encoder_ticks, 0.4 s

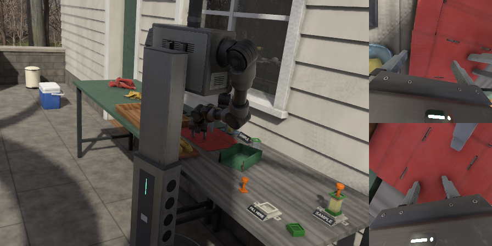R joints 29 -9 -83 70 -11 -66 67, 393 178 18, 41 24 -88, 50 -86 0, 56. L joints 72 7 -119 57 -57 8 40, 537 139 40, -11 -3 -99, -96 26 10, 110. Torso joints 922. Base. Camera -1098 -1022 724, 71 63 -31, 68 -72 9
2377,1941,1104,2848,1920,1297,2812,56,2872,2124,690,2693,1401,2135,2503,110,922,0,0,2048

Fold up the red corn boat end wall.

2378,1937,1101,2827,1922,1312,2810,56,2844,2091,640,2490,1399,2370,2359,70,921,0,0,2048
